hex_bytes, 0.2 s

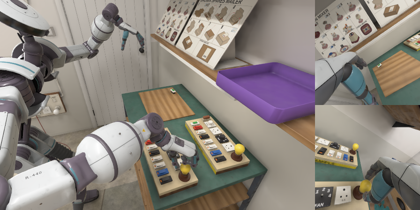R 105 603 450, 12 99 -3, 97 -12 -22, 27, tips 15 26 153, 30 90 155, 8 56 87. L -184 315 1227, 0 100 0, -96 0 -29, 119, tips 22 14 152, 30 -130 154, 6 -130 154. Base. Camera 727, -1 55 83, 100 2 0

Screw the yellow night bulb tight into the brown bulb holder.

800800800800800800E487778667F587C7A57F5800800800800800800800800800000800800800800800800800800800800800800
